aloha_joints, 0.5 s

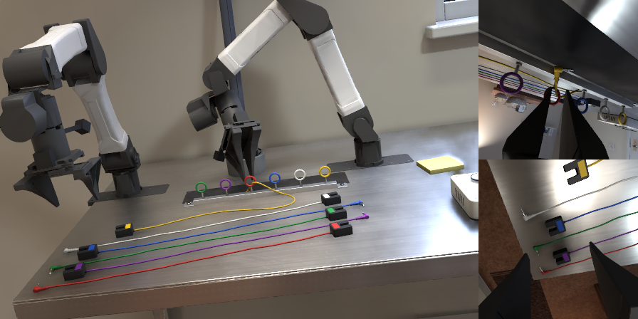R joints 0 25 75 80 87 -1, 401 -292 118, 1 4 -100, -3 100 4, 75. L joints 87 18 108 70 134 118, 168 11 43, 68 23 -69, -39 92 -8, 17. Camera 1329 103 419, -96 -9 -28, -5 99 -15
[1.511, 0.308, 1.880, 1.222, 2.339, 2.060, 0.23, 0.006, 0.433, 1.305, 1.394, 1.527, -0.025, 1.00]

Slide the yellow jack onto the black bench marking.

[1.487, 0.308, 1.940, 1.149, 2.367, 2.023, 0.23, 0.006, 0.433, 1.305, 1.394, 1.527, -0.025, 1.00]
